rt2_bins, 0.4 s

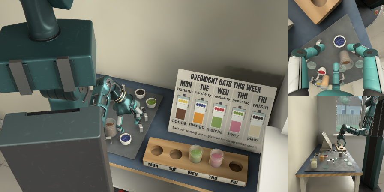R 373 -151 921, -1 -1 -100, -3 100 -1, 68, tips 0 -42 152, 37 21 152, -37 21 152. Base. Camera -587 -162 2012, 71 -5 -70, -9 -100 -2

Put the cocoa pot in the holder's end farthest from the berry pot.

0 154 178 122 128 128 128 136 128 128 128 128 128 128 128 128 128 128 128 128
